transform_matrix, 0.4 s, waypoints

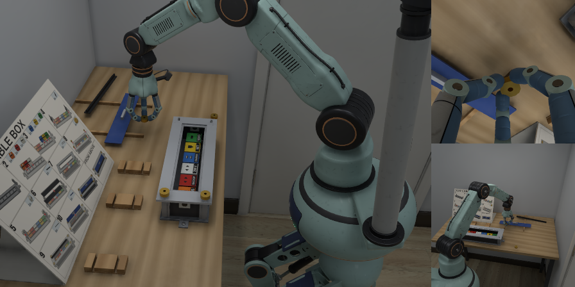R 501 -245 866, 1 -1 -100, -18 98 -1, 14, tips 0 -7 144, 17 8 145, -17 9 145. Base. Camera 281 896 1620, -1 -80 -59, -100 -3 6
matrix: -0.984 -0.179 0.006 0.501 -0.179 0.984 -0.005 -0.245 -0.005 -0.006 -1.000 0.866; gripper: 0.014; thumb: 0.000 -0.007 0.144; index: 0.017 0.008 0.145; middle: -0.017 0.009 0.145
base: 0.000 0.000 0.000

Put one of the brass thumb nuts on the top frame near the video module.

matrix: -0.856 -0.517 0.003 0.427 -0.517 0.856 -0.003 -0.229 -0.002 -0.004 -1.000 0.908; gripper: 0.000; thumb: 0.000 0.001 0.140; index: -0.004 0.001 0.135; middle: 0.002 0.001 0.135
